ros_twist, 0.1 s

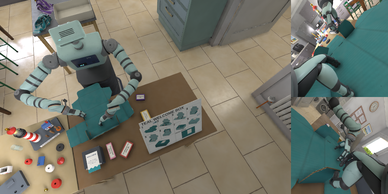R 526 -128 845, 18 15 -97, 41 89 22, 11, tips 18 24 88, 14 59 92, 5 37 62. L 595 27 794, 2 -2 -100, -25 97 -2, 75, tips 12 5 104, 17 -83 106, 4 -83 105. Base. Camera 1030 250 1878, -44 10 -89, 29 96 -4

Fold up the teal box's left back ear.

right_twist: {linear: {x: -0.021, y: 0.088, z: -0.034}, angular: {x: 0.00, y: 0.00, z: 0.00}}
right_gripper: {position: 0.015}
right_thumb: {thumb_x: -0.007, thumb_y: -0.011, thumb_z: 0.005}
right_index: {index_x: 0.000, index_y: 0.000, index_z: 0.000}
right_middle: {middle_x: 0.000, middle_y: 0.000, middle_z: 0.000}
left_twist: {linear: {x: 0.000, y: 0.000, z: 0.000}, angular: {x: 0.00, y: 0.00, z: 0.00}}
left_gripper: {position: 0.060}
left_thumb: {thumb_x: 0.000, thumb_y: 0.000, thumb_z: 0.000}
left_index: {index_x: 0.000, index_y: 0.000, index_z: 0.000}
left_middle: {middle_x: 0.000, middle_y: 0.000, middle_z: 0.000}
cmd_vel: {linear: {x: 0.000, y: 0.000}, angular: {z: 0.00}}
